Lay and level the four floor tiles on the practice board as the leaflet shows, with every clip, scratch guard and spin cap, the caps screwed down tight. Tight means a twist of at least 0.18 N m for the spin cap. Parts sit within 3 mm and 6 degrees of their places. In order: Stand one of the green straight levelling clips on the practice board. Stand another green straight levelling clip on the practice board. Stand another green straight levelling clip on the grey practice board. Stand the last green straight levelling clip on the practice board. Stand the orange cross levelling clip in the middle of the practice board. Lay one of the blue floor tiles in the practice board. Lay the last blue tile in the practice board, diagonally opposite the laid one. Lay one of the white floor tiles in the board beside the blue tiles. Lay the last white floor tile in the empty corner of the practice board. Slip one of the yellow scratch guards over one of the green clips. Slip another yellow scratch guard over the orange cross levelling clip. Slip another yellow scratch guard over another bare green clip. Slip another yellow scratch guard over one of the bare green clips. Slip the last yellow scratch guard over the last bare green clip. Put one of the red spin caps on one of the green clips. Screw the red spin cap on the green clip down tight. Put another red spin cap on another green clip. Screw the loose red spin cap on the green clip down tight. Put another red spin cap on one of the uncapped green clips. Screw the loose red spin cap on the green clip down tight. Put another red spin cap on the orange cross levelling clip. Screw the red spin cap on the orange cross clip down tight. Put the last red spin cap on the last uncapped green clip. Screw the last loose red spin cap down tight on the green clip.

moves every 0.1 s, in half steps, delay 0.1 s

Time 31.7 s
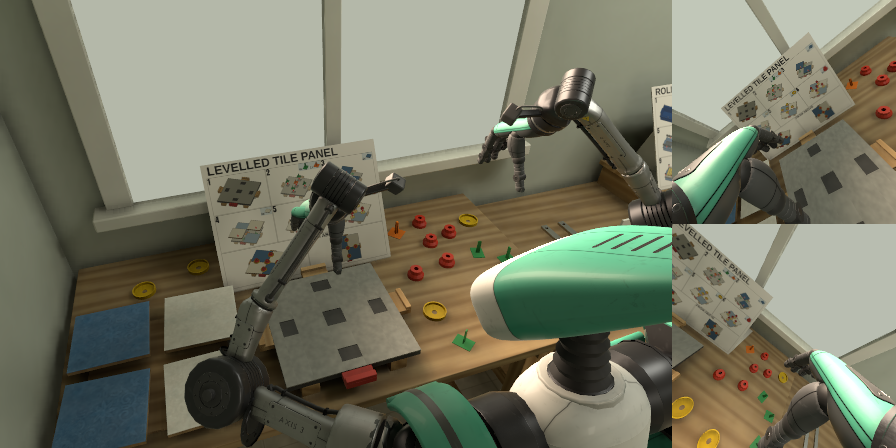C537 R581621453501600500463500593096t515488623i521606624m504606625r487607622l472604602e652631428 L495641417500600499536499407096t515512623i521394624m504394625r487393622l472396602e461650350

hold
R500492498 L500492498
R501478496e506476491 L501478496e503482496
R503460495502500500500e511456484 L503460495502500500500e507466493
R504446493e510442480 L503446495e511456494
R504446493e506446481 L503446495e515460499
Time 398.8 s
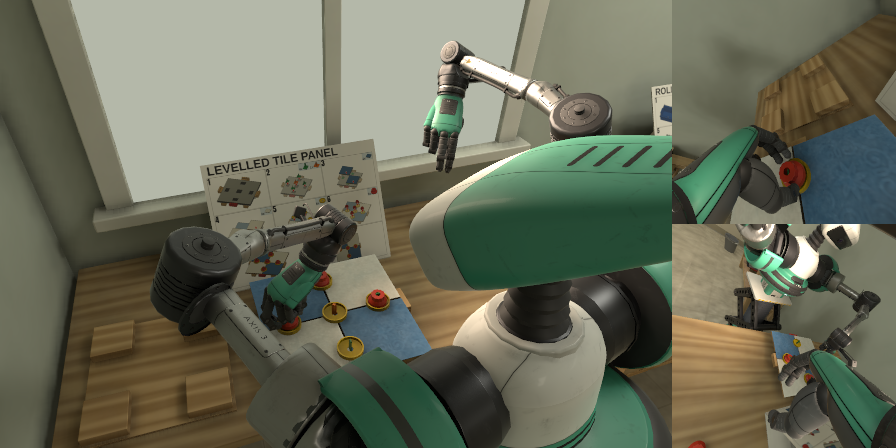C537 R561631482500600500471500404042t515518624i523575625m506575625r490540566l478539559e605590437 L476679411500600500583500555035t515479624i524428625m506428625r490459566l479461559e457600357

L500500498500506500500t500495500i500505500m500504500
L500498500500508500500t500496500i500505500m500504500
L500500500500516500500t500501500i500505500m500504500
L500500500500552500500i499500500m500504501
L500500500500588502500t500498499i499502499m500499500e475476462
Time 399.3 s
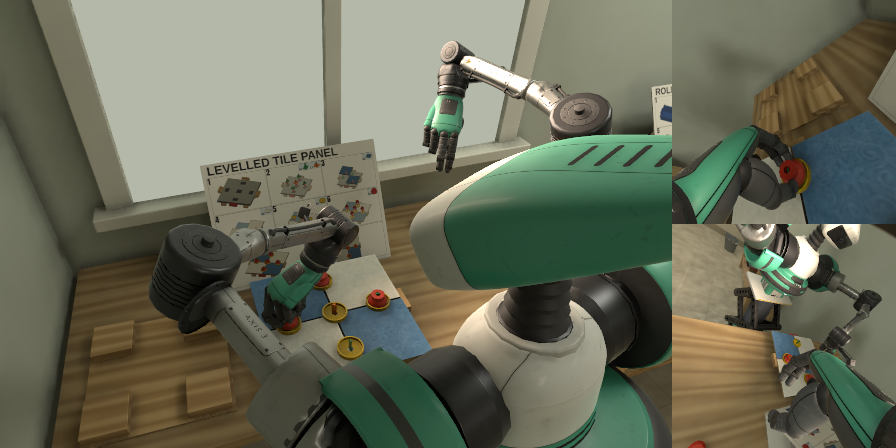C537 R561632483500600500471500404042t515518624i523575625m506575625r490540566l478539559e605590437 L476679411500600501589500545026t516476625i524435626m506434625r490459566l479461559e456599355

L500500500500608502500t500491498i499505499m500502499
L500500500500612500500t500490498r500500498l500499498e462472433
L500500500500612500500i499506499m500504499r500500497
L502500500500612500500t500490498i499506498m500505498l501500497e456486412
L502500498500612500500t500489498i499507498r500500497l501499498e451512400
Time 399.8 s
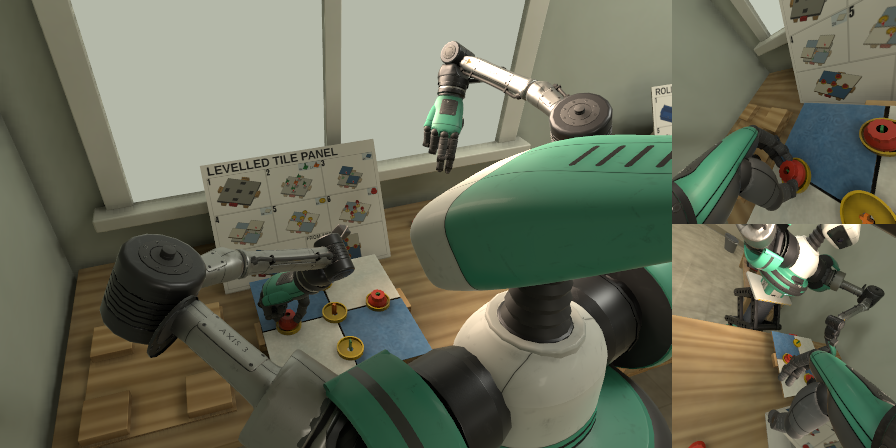C537 R561632482500600500471500404042t515518624i523575625m506575625r490540566l478539559e605590437 L475679411500600500587500451024t516473624i524435626m506434625r490459563l478460557e446593338

L502500498500612500500t500488497i499507498m500506498r500500497l501499498e451534396
L500502498500608500500t500487497i499508498l500500498e458546402
L500502498500604500500t500486497i499509498m500507498r499500497l500500498
L501502496500590498500
L501502496500576498500t501485496i498510497m500508497r500499498l500499498
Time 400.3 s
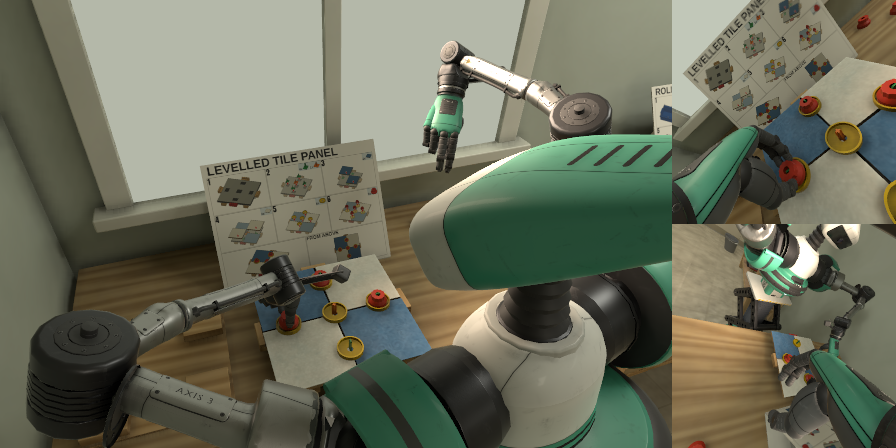C537 R561631482500600500471500404042t515518624i523575625m506575625r490540566l478539559e605590437 L476679411499600499508499400023t515472624i524435626m505434625r490459559l479460554e438600317

L498502498498568498500
L498502498498566500500t502485495i498511496m501509496r500499498l500499498
L498502498498566500500
L498502498498566498500
L498502498498570498500i499510497m500508497r500499499
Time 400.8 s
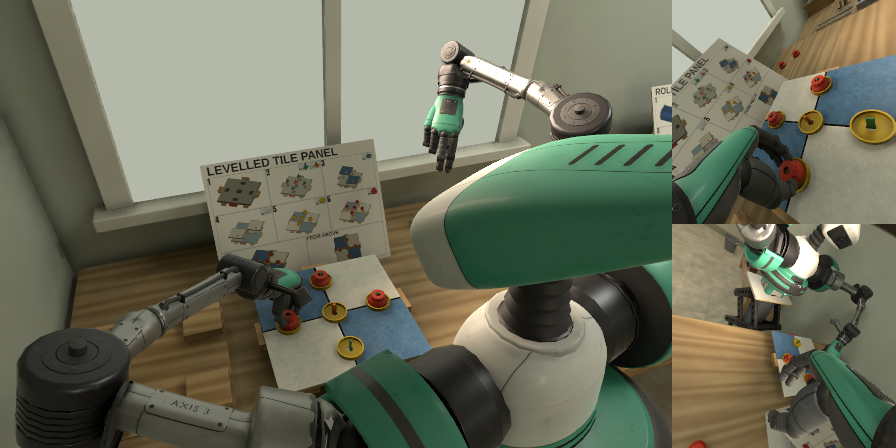C537 R561632483500600500471500404042t515518624i523575625m506575625r490540566l478539559e605590437 L476679411499600500448499414023t515472624i524435625m506434624r490458557l478459551e437604316

L501502496496582497500
L501502496496596499500
L501504496496606499500e517532581
L501504496496610499500
L501504496496612499500e536512597
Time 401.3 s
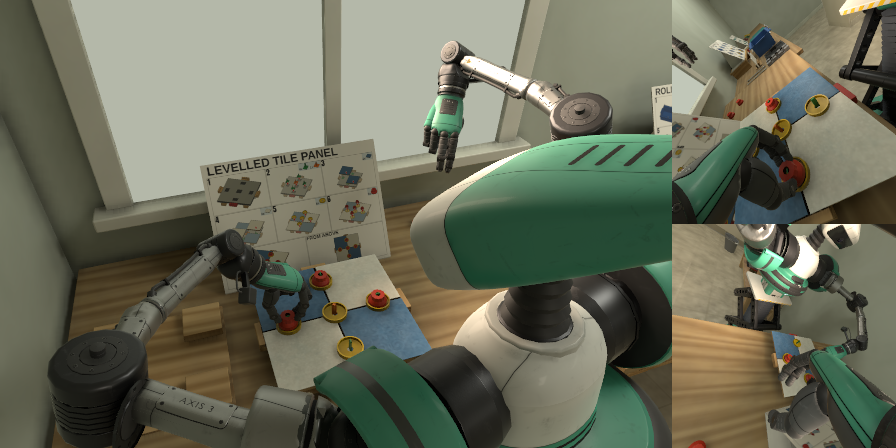C537 R561632483500600500471500404042t515518624i523575625m506575625r490540566l478539559e605590437 L476679411499600501402500480022t515472624i524436625m506434624r490458556l478459551e439614332

L501504496496612501500
L501502496496612501500e551504594
L501502496495612503500
L500502498497614504500e553496572
L500502498497608504500t503483496m500507499r499499499
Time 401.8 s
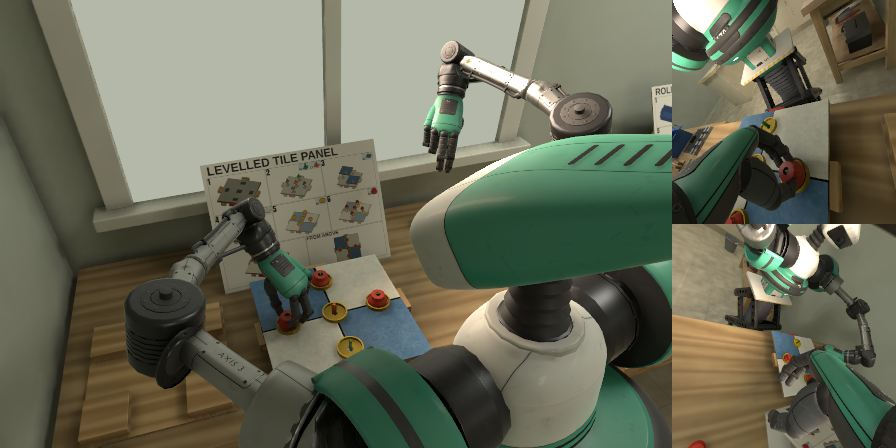C537 R561632483500600500471500404042t515518624i523575625m506575625r490540566l478539559e605590437 L476679411500600501431500573022t515473624i524437625m506435624r490458556l478459551e451615353

L500502498498572502500
hold
L498502498498506502500
hold
Lt501481495m500505499
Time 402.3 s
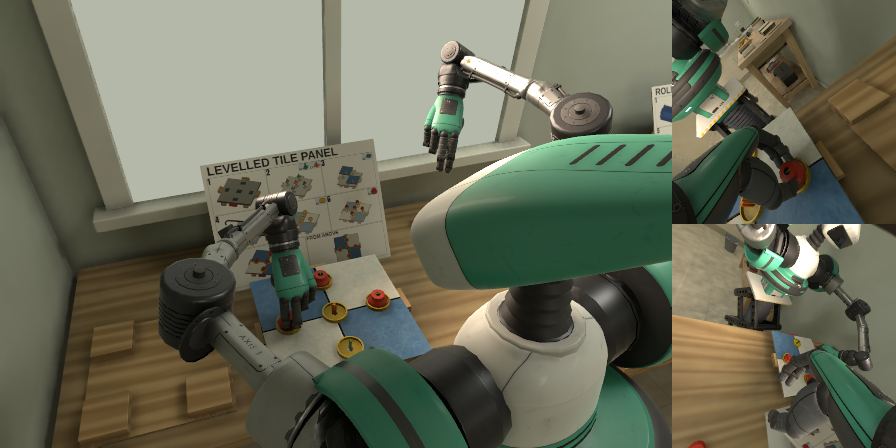C537 R561632482500600500471500404042t515518624i523575625m506575625r490540566l478539559e605590437 L476679411500600500468500595022t516474625i524437625m506436624r489457556l478459551e455614358

L500500500500500500500
hold
hold
L500500498
L500500500500500500500
hold
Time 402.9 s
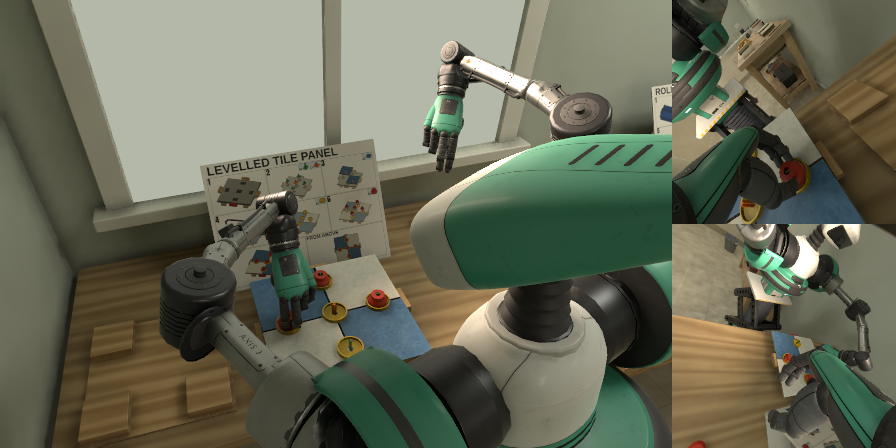C537 R561632482500600500471500404042t515518624i523575625m506575625r490540566l478539559e605590437 L476679411501600500469500595022t516473625i524436625m506436625r489457556l478459551e455614358

hold
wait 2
L500500498500494502500t500491498i499505499m500503499
L498502498500486502500t500501500i500501500m500501500
L498500498500476502500i500499500m500499500
L498498498502462502500t501501500i500498500m500498500
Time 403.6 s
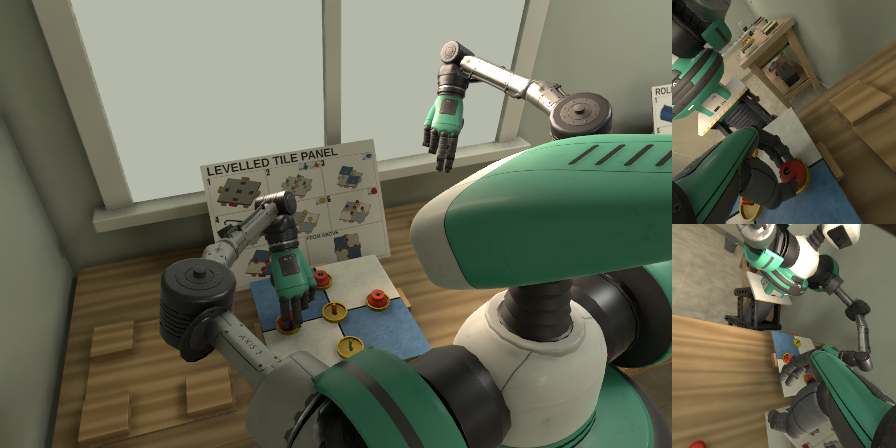C537 R561632482500600500471500404042t515518624i523575625m506575625r490540566l478539559e605590437 L476679411500600499462501593024t515475625i525436626m506436625r489457556l478459551e454615357

L500498500502434500500t501501500i500497500m500497500e474502468
L500500500502408498500t501502500i500497500m500496500
L500500500500392498500t500504500i500494500m500494501r500502504l500501502e452500431
L500498498500388498500t500503500r500501503l501502505
L498498500502390498500t499502500i499496500r500502507l500501504
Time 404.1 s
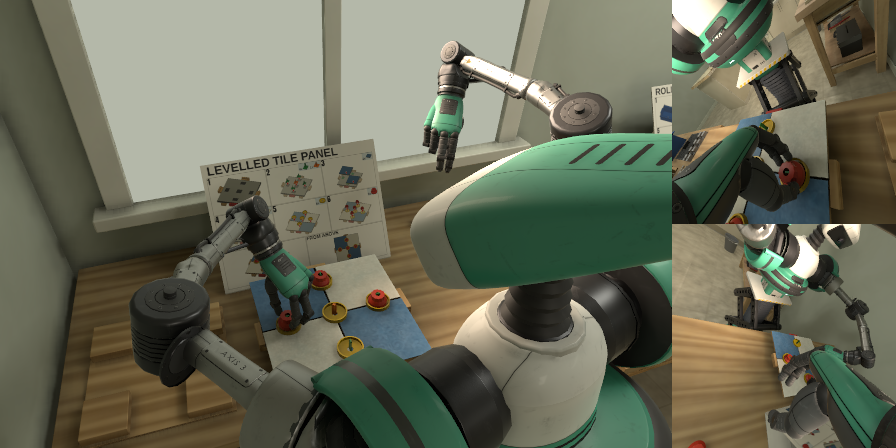C537 R561632482500600500471500404042t515518624i523575625m506575625r490540566l478539559e605590437 L476679411499600499410500544034t516478625i525430626m506430625r490458558l478459552e444615343

L498498500502390498500t499500500m501499500e458490406
L500498500502390498500r500500504l500500502
L500496500502390498500r500500502
L500496500504398499500r500500502l501500502e483476421
L500498500504406499500e493456442
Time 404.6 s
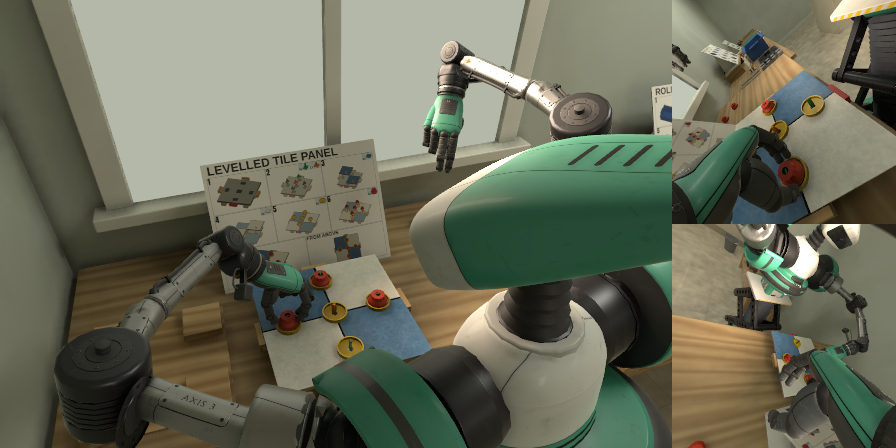C537 R561632482500600500471500404042t515518624i523575625m506575625r490540566l478539559e605590437 L476679411500600498414499449036t515479625i524428626m507428626r490459564l478460557e436612321

L502498500502416498500r500500502l500500502
L502496500502426498500l500500501
L502498498502432500500
L502498498502432500500l501501501e498498489
Re500500502 L502498500500428498500e493530493
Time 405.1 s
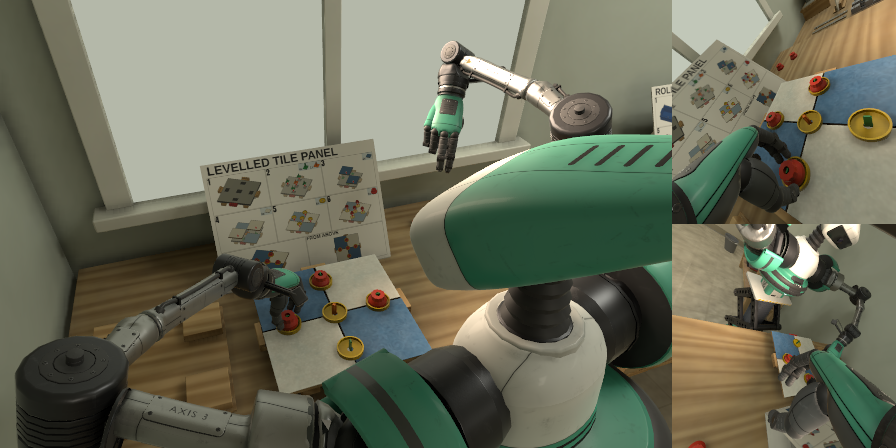C537 R561632482500600500471500404042t515518624i523575625m506575625r490540566l478539559e605590437 L476679411500600499468499405036t515479625i524428626m507428626r490459566l478460559e437603315

L498500502500422498500e492550500
L498498502502414500500e496542520
L500498502502402500500
L500496502502394500500
L502500500500390500500e525502599
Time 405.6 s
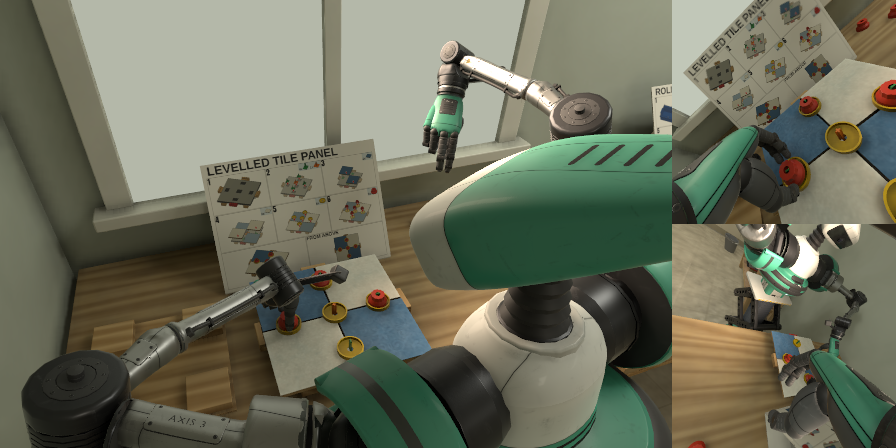C537 R561631482500600500471500404042t515518624i523575625m506575625r490540566l478539559e605590437 L475679411501600500543500410036t515479625i524428626m507428626r490459566l479461560e437611322

L500500500500388500500
L500500500498388500500e542496606
L500502498498388500500
L502500498496390501500e551488590
L502500498496390499500e563456584
